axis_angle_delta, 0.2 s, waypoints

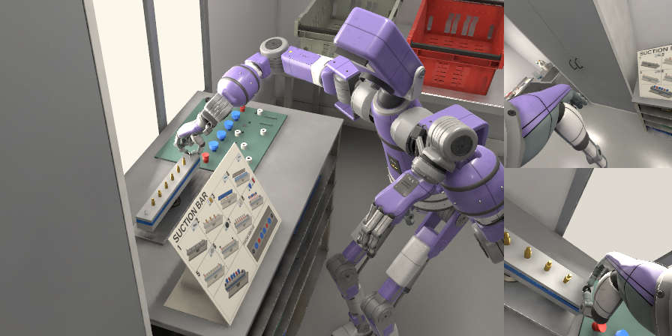R 494 -466 875, 0 0 -100, 64 -77 0, 5, tips 18 32 107, 19 59 107, 7 45 64, -10 43 57. L 434 388 1221, 0 0 -100, -100 0 0, 96, tips 15 12 123, 21 -106 124, 4 -106 125, -13 -107 122. Base. Camera 1072 984 2033, -38 -69 -62, -87 49 0

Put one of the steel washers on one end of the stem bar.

right position: 0.0 0.0 0.1; gripper: 0.0; thumb: 0.0 0.4 -0.3; index: 0.1 -0.4 -0.2; middle: 0.0 0.0 0.0; ring: 0.0 0.0 0.0
left position: 0.0 -0.1 0.1; rotation: 0.15 0.94 0.31 0.1
base: 0.0 0.0 0.0
